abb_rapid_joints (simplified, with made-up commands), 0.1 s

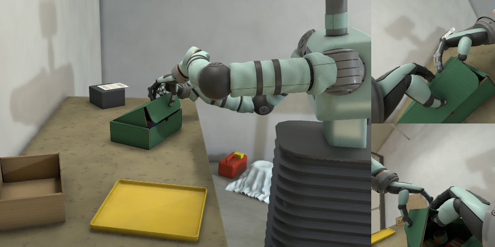R joints 35 19 -4 82 127 -56 -10, 579 -82 140, -1 98 -20, 82 13 56, 1, tips -2 33 101, 16 43 103, 4 51 105. L joints 87 33 -71 94 62 -80 92, 581 -39 129, 17 -6 -98, -93 31 -18, 53, tips 13 -9 105, 17 -73 105, 3 -75 105. Torso joints 219. Base. Camera 307 1300 537, 13 -93 -34, -99 -15 4
T_ROB_R: MoveAbsJ [34.5,19.0,-4.3,81.5,126.7,-56.1,-9.9], v10, fine, tool0;
T_ROB_R: g_MoveTo 1.2;
T_ROB_R: Set_thumb [-2.2,33.1,100.8];
T_ROB_R: Set_index [16.0,43.0,102.8];
T_ROB_R: Set_middle [4.3,50.7,104.8];
T_ROB_L: MoveAbsJ [87.1,32.8,-71.2,94.1,62.4,-80.1,92.0], v10, fine, tool0;
T_ROB_L: g_MoveTo 52.7;
T_ROB_L: Set_thumb [12.7,-8.6,104.5];
T_ROB_L: Set_index [17.4,-73.2,105.2];
T_ROB_L: Set_middle [3.3,-74.5,105.1];
Set_torso [219.4];
Set_base [0.0,0.0,0.0];

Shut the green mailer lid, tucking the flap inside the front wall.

T_ROB_R: MoveAbsJ [34.8,19.4,-4.5,81.7,126.5,-56.2,-9.6], v20, fine, tool0;
T_ROB_R: g_MoveTo 0.0;
T_ROB_R: Set_thumb [14.5,63.1,85.0];
T_ROB_R: Set_index [16.8,29.4,95.7];
T_ROB_R: Set_middle [4.3,41.7,100.0];
T_ROB_L: MoveAbsJ [87.0,32.6,-71.4,93.6,62.6,-79.9,91.7], v20, fine, tool0;
T_ROB_L: g_MoveTo 54.9;
T_ROB_L: Set_thumb [12.7,-6.6,104.5];
T_ROB_L: Set_index [17.4,-71.4,105.3];
T_ROB_L: Set_middle [3.3,-75.4,105.2];
Set_base [0.0,0.1,0.0];
